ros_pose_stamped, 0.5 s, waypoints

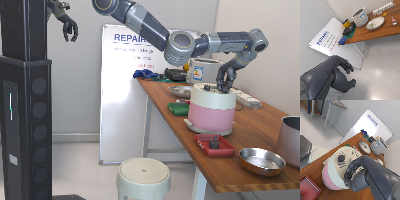R 407 -572 209, 0 0 -100, 58 81 -1, 18, tips 15 30 124, 24 64 125, 6 62 125, -10 40 60, -21 39 54. L 386 310 313, 0 0 -100, -100 9 0, 23, tips 15 -28 124, 24 -66 126, 7 -66 125, -10 -40 66, -22 -39 60. Base. Camera -731 -883 460, 83 48 -28, 52 -85 9
right_pose: {position: {x: 0.4070, y: -0.5719, z: 0.2095}, orientation: {x: -0.307, y: -0.952, z: 0.002, w: 0.001}}
right_gripper: {position: 0.0180}
right_thumb: {thumb_x: 0.0150, thumb_y: 0.0300, thumb_z: 0.1240}
right_index: {index_x: 0.0237, index_y: 0.0636, index_z: 0.1254}
right_middle: {middle_x: 0.0056, middle_y: 0.0624, middle_z: 0.1254}
right_ring: {ring_x: -0.0096, ring_y: 0.0397, ring_z: 0.0603}
right_little: {little_x: -0.0206, little_y: 0.0391, little_z: 0.0543}
left_pose: {position: {x: 0.3860, y: 0.3100, z: 0.3135}, orientation: {x: 0.675, y: -0.738, z: 0.000, w: 0.001}}
left_gripper: {position: 0.0234}
left_thumb: {thumb_x: 0.0154, thumb_y: -0.0278, thumb_z: 0.1242}
left_index: {index_x: 0.0241, index_y: -0.0663, index_z: 0.1259}
left_middle: {middle_x: 0.0065, middle_y: -0.0660, middle_z: 0.1247}
left_ring: {ring_x: -0.0102, ring_y: -0.0400, ring_z: 0.0661}
left_little: {little_x: -0.0216, little_y: -0.0386, little_z: 0.0598}
base: {forward: 0.0000, left: 0.0000, turn_left: 0.000}

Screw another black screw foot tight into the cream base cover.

right_pose: {position: {x: 0.4059, y: -0.5702, z: 0.2075}, orientation: {x: -0.754, y: -0.657, z: 0.003, w: 0.004}}
right_gripper: {position: 0.0031}
right_thumb: {thumb_x: 0.0172, thumb_y: 0.0470, thumb_z: 0.1189}
right_index: {index_x: 0.0218, index_y: 0.0531, index_z: 0.1225}
right_middle: {middle_x: 0.0058, middle_y: 0.0535, middle_z: 0.1214}
right_ring: {ring_x: -0.0097, ring_y: 0.0399, ring_z: 0.0590}
right_little: {little_x: -0.0209, little_y: 0.0402, little_z: 0.0516}
left_pose: {position: {x: 0.3860, y: 0.3104, z: 0.3131}, orientation: {x: 0.675, y: -0.738, z: 0.000, w: 0.001}}
left_gripper: {position: 0.0235}
left_thumb: {thumb_x: 0.0152, thumb_y: -0.0276, thumb_z: 0.1242}
left_index: {index_x: 0.0242, index_y: -0.0671, index_z: 0.1257}
left_middle: {middle_x: 0.0066, middle_y: -0.0661, middle_z: 0.1247}
left_ring: {ring_x: -0.0102, ring_y: -0.0399, ring_z: 0.0660}
left_little: {little_x: -0.0214, little_y: -0.0386, little_z: 0.0599}
